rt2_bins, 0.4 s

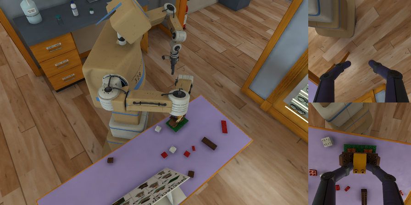R 354 -73 830, 1 0 -100, 61 79 0, 24, tips 0 -21 145, 0 20 145. L 280 344 807, 0 0 -100, -13 99 0, 43, tips 0 31 146, 0 -29 147. Base. Camera 279 -765 1861, -7 59 -80, 99 14 2

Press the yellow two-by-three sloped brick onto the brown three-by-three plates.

0 127 128 123 128 128 128 235 128 128 128 128 128 128 128 128 128 128 128 128 166 128 128 128 128 128 128 128 128 128
